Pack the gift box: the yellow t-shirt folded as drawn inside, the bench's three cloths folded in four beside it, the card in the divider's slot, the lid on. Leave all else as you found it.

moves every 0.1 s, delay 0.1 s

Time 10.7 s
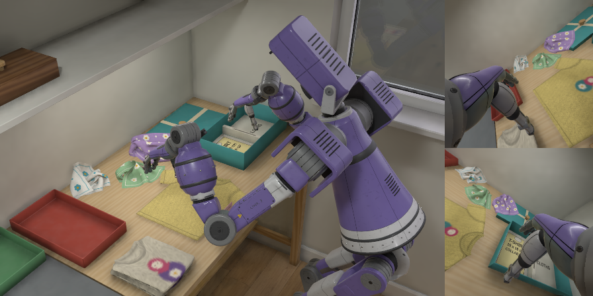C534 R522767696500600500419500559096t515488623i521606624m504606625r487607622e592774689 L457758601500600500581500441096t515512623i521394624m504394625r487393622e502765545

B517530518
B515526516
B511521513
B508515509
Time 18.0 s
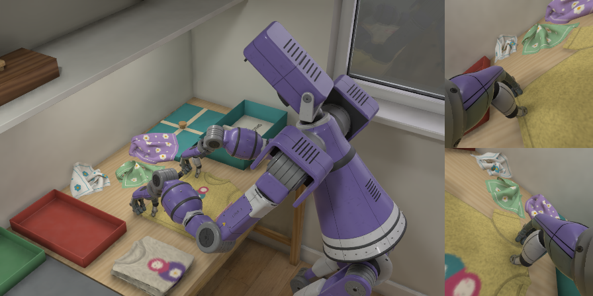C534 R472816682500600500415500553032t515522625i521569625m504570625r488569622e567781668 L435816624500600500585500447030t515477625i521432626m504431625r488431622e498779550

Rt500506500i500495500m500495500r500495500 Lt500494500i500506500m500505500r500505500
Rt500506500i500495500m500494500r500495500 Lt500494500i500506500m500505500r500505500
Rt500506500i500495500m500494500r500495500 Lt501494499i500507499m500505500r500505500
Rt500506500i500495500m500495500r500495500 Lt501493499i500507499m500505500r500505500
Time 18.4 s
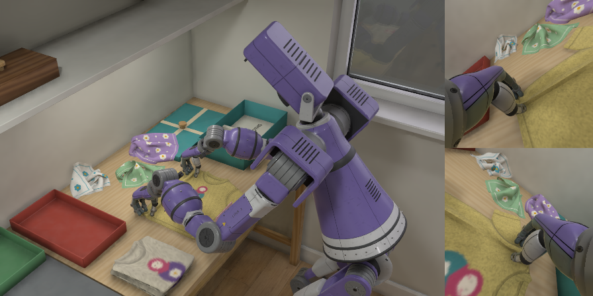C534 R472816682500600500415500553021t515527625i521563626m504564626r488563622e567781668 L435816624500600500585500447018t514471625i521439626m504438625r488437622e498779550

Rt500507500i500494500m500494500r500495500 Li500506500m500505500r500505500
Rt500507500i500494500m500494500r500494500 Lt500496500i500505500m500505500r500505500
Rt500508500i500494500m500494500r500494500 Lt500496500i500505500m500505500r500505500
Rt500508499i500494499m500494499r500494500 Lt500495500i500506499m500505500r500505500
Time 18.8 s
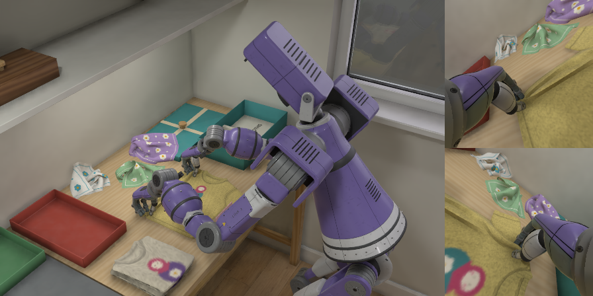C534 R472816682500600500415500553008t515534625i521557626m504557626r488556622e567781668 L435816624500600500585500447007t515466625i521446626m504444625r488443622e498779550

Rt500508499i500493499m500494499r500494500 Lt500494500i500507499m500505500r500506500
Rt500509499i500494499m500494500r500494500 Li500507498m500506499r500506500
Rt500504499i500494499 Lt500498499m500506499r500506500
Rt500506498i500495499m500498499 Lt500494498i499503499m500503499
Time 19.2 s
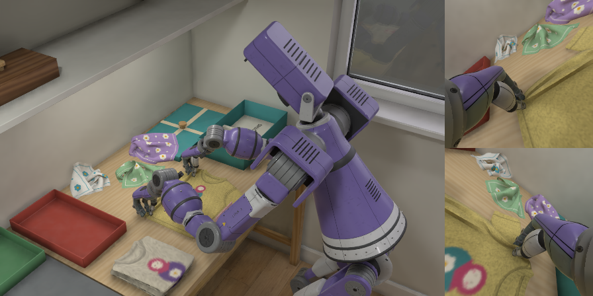C534 R471816682500600500415500553001t515537626i521553626m504552627r487549622e567781668 L435816624500600500585500447003t515466626i522448626m504447626r487450622e498779550

Rt501519493i499490496m500494496 Lt501481494i498509496m500505497
Rt503531487i498484493m501491495 Lt503469488i498516493m501507495
Rt504539481i497479490m501489494 Lt504462482i498521490m501510494
hold
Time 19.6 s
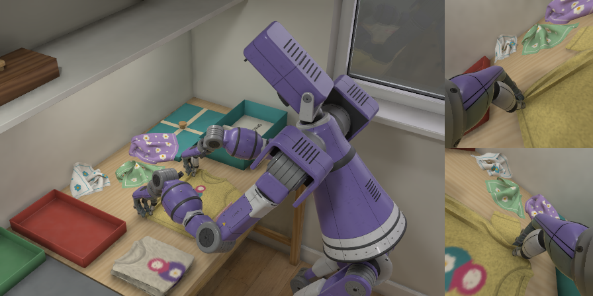C534 R471816682500600500415500553000t515537626i522552626m504552626r488547622e567781668 L435816624500600500585500447002t515465625i519448626m504448626r488453622e498779550

Lt505464483
hold
hold
L500503500
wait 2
R500501501 L500501500
R500499501 L500499500
R500495501 L499495500
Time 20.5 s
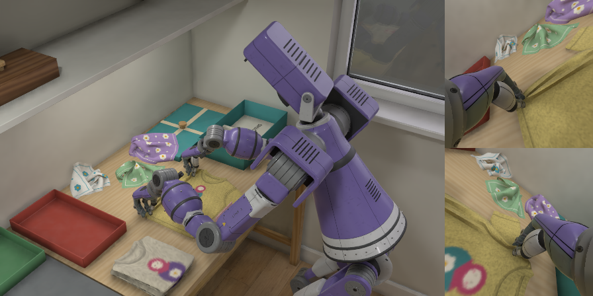C534 R472816682500600500415500553000t515537626i522552626m504552626r488547622e567781668 L435816624500600500585500447000t515463625i521448626m504447626r488453622e498779550

R500491501 L499491500
R500487501 L500487499
R500486500 L500486499
R500484500501500501500 L499484500501500501500
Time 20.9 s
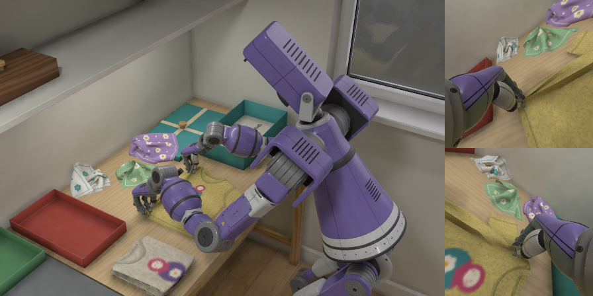C534 R472813683500600500415500553000t515537626i522552626m504552626r488547622e566780669 L435813624500600500585500447000t515463625i521448626m504447626r488453622e497778550

R500483500502500503500 L499482500502500503500
R500481501502500504500 L499480500502500504500
R500479501503500504500 L499479500503500505500
R498477501503500505500 L498477501503500505500
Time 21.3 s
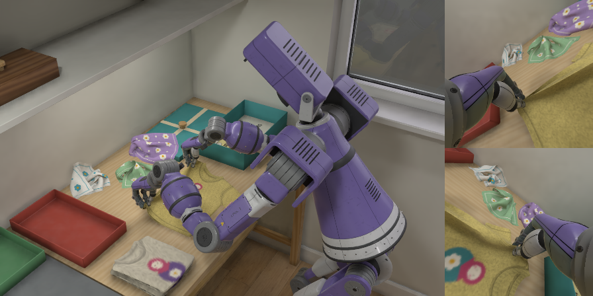C534 R471804683496600503415495553000t515537626i522552626m504552626r488547622e566780670 L435804624496600503585505447000t515463625i521448626m504447626r488453622e496778549

R497475502503500505500 L497475502503500505500
R496472503503500505500 L496472503503500505500
R496471503503500505500 L496472503503500505500e493493498
R496472502503500504500 L496472502503500504500
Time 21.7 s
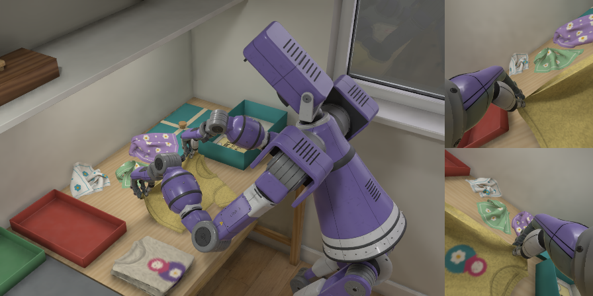C534 R470793684488599507416486553000t515538626i522552626m504552626r488547622e566778671 L433793625488599507584514447000t515462625i521448626m504447626r488453622e495776548

R497474502503500504500 L496474501503500504500
R497479502502500503500 L497479502502500503500
R498485502501500502500 L498485502501500502500
R498492501501500501500 L499491501
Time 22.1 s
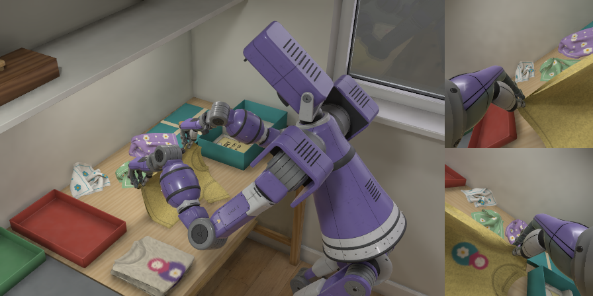C534 R468783685483598510417480552000t515538626i522552626m504552626r488547622e564776673 L432784626483598511583520448000t516462625i521448626m504447626r488453622e492774548

R499497500
hold
hold
hold
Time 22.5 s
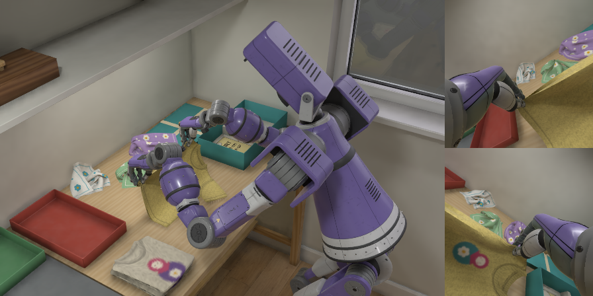C534 R468782685483598511417479552000t515538626i522552626m504552626r488547622e563776673 L432782626483598511583521448000t516462625i521448626m504447626r488453622e491773548

hold
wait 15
R499495501501500501500 L498495501501500502500
R497489502501500503500 L497489502502500503500
R495483503502500504500e496494506 L495483503502500504500
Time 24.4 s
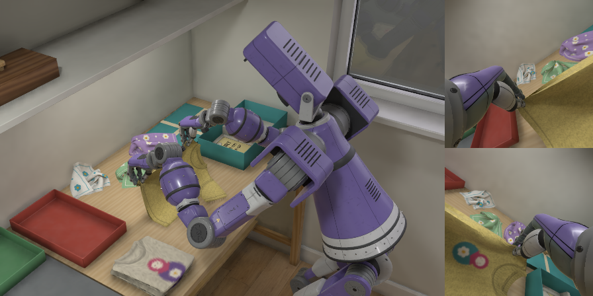C534 R468782685482598512417479552000t515538626i522552626m504552626r488547622e563775673 L431781627482598511583521448000t516462625i521448626m504447626r488453622e491773548

R494480504503500504500 L494480504503500504500
R493477505503500505500 L493478505503500505500
R493476504503500506500 L493476505503500505500
R493475504504500506500i497479490 L493475505503500505500
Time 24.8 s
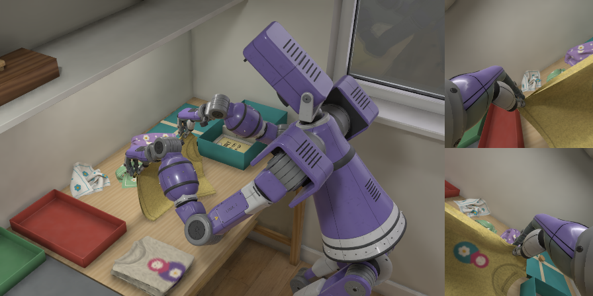C534 R465772687475596515419471551000t515538625i522552626m504552626r488547622e561773675 L428772629475596516581530449000t516462625i521448626m504448626r488453622e489771550

R493475505504500505500 L493475504504500506500
R492476505503500505500 L492476504504500506500
R492476505503500506500 L492475504504500506500
R493476505504500506500 L492475505503500505500
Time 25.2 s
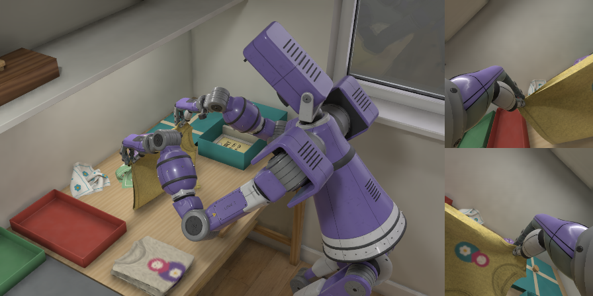C534 R461762689468593520422462549000t515538625i521552626m503552626r488547622e558770676 L425762631467592521578539451000t516461625i521448626m504448626r488453622e487769552

R493475505504500506500 L493475505503500505500
R493475505504500506500 L493476505504500506500
R493476505503500505500 L493476504504500506500
R492475504503500505500 L492476505504500505500
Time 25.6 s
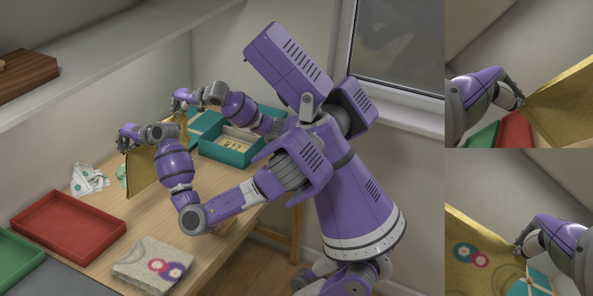C534 R458751691460588525425453547000t515538625i521552626m503552626r488547622e555767677 L422751633460588525575547453000t516461625i521448626m504448626r488453622e485766554

R492476504504500506500 L492476505503500505500
R493478504504500505500 L493478504503500505500
R494480504503500504500 L494479503503500505500
R495483503502500504500e497491504 L495484503502500504500
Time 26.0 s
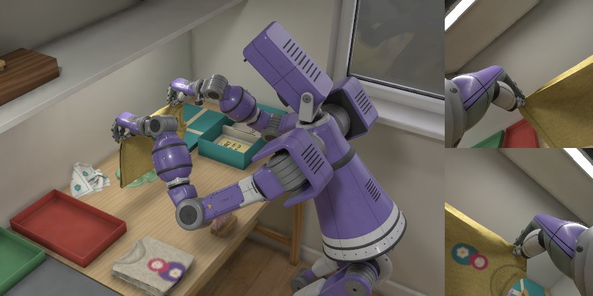C534 R455743693455584529428446545000t515538625i521553626m503552626r488547622e552763678 L419742635455585529572553455000t516461625i521447626m504448626r488453622e483762557

R497489502502500503500 L497489502502500503500
R499494502 L499494501
hold
hold
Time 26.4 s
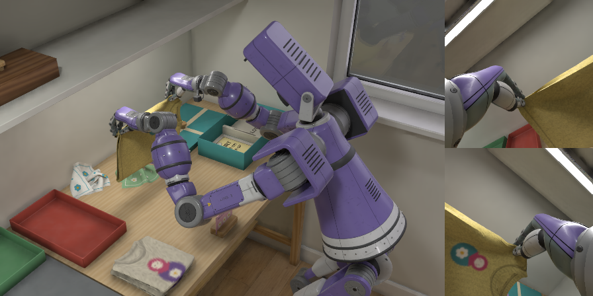C534 R453737694452582531431443543000t515538625i521553626m503552626r488547622e551760679 L417737636451582531569558456000t516461625i521447626m504448626r488453622e482761558

hold
hold
hold
hold
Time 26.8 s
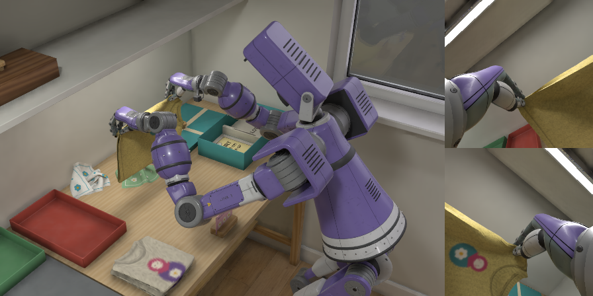C534 R453737694452582531431443543000t515538625i521553626m503552626r488547622e551760679 L417737636451582531569558456000t516461625i521447626m504448626r488453622e482761558

hold
hold
hold
hold
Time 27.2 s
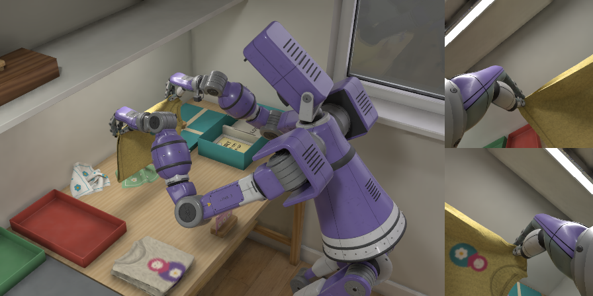C534 R453737694452582531431443543000t515538625i521553626m503552626r488547622e551760679 L417737636452582531569558456000t516461625i521447626m504448626r488453622e482761558

hold
hold
R494501504 L494501504
R488503507 L488503508
R483505510e496491504 L483505511
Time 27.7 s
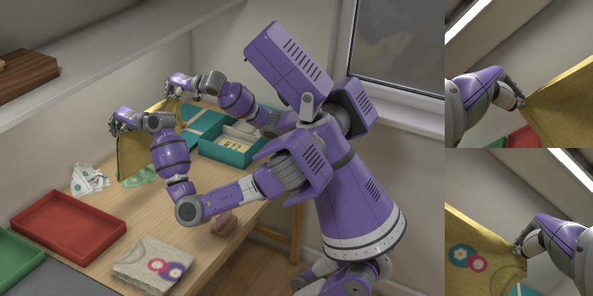C534 R452737695452582531431443543000t515538625i521553626m503552626r488547622e550760679 L416737636452582531569557456000t516461625i521447626m504448626r488453622e482760559

R482506512e497488508 L482506512
R485506511e498490506 L484506510
R489508508 L488508508
R494509503 L494508503500500500500
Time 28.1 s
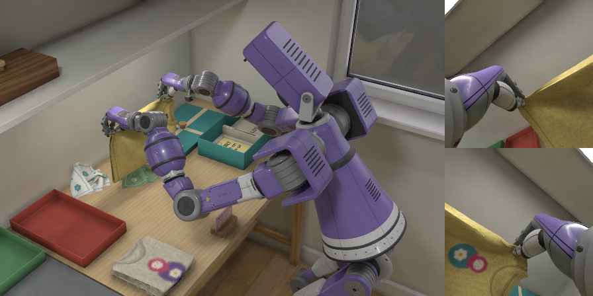C534 R445740699452582531430443544000t515538625i521553626m503552626r488547622e549756681 L409740641452582531569557456000t516461625i521447626m504448626r488453622e481758563

R500510500499500500500 L500510499
R507510495 L507510495499500500500
R513511493499500499500e508514496 L513511492499500499500
R517512490e509516496 L517512490
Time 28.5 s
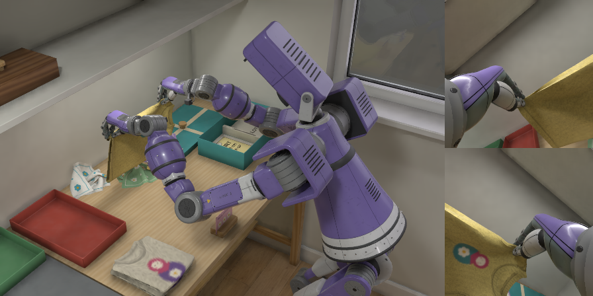C534 R446744698452582530430443544000t515538625i521553626m503552626r488547622e550757680 L410744640452582530570557456000t516461625i521447626m504448626r488453622e482760562

R518512489499500498500 L518512488499500498500e505511484
R518512489 L517512488499500498500
R516510490499500498500 L516510489499500498500
R515510490499500497500 L515510490499500498500
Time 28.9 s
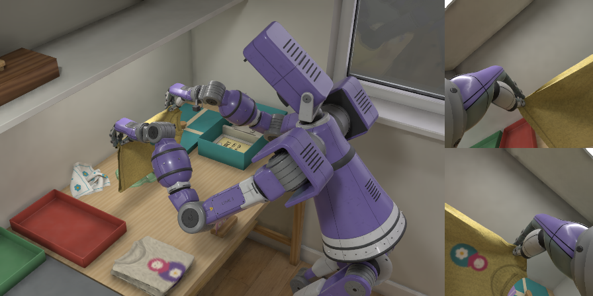C534 R453749694453584529429445545000t515538625i521553626m503552626r488547622e554764679 L417749636454584529571555455000t516461625i521447626m504448626r488453622e484765556

R515510490498500497500 L515509491498500497500
R515510490498500497500 L515509491498500497500
R516509491498500497500 L516510490498500497500
R515509491498500497500 L515510490498500497500
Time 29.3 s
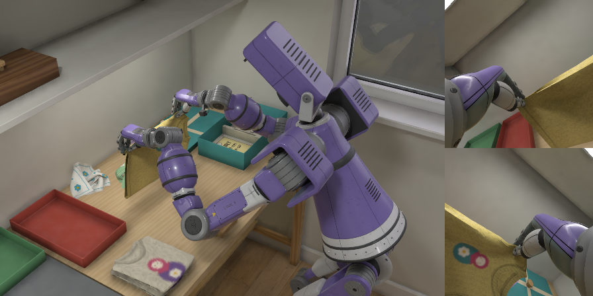C534 R459753690456586527427448546000t515538625i521553626m503552626r488547622e558768679 L423753632457586528572552454000t516461625i521447626m504448625r488453622e487768552

R515509491498500497500 L515509491498500497500
R514510491498500497500 L514510491498500497500
R514510491498500497500 L514511491498500497500
R513511491498500497500 L513511491498500497500
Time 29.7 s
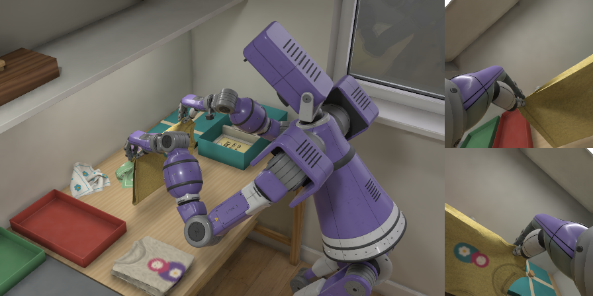C534 R465757686460588525425453547000t515538625i521552626m503552626r488547622e562771678 L429757628460588525574548453000t516461625i521447626m504448625r488453622e489771548

R513512491498500496500 L513511491498500496500
R513512492498500496500 L513512492497500496500
R513512492498500496500 L513512492497500496500
R513513492498500496500 L513512492498500497500
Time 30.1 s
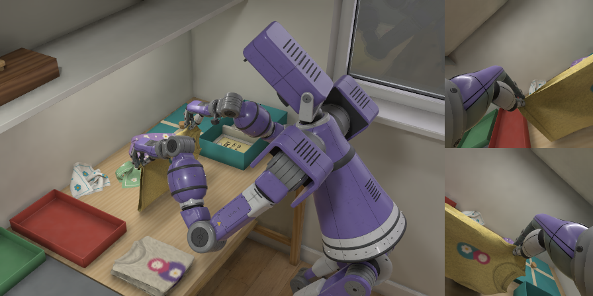C534 R471762682464591522423458548000t515538625i521552626m503552626r488547622e565774677 L435762624464591523577542452000t516461625i521447626m504449625r488453622e492773544

R513512492498500497500 L513512492498500497500
R513513492498500497500 L513514492498500496500
R513514492498500496500 L513514492497500496500
R512514492498500496500e508504500 L512514492497500496500
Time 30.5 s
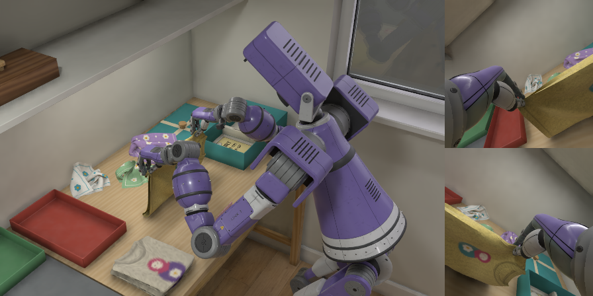C534 R478768679469593519421463549000t515538625i521552626m503552626r488547622e569777676 L441768620469593520579536451000t516461625i521447626m504449625r488453622e495775541

R512514492498500496500 L512514492498500496500e505502489
R512515493497500496500 L512515493498500497500
R511515493497500496500 L511515493498500497500
R510514494498500497500 L510514493498500497500
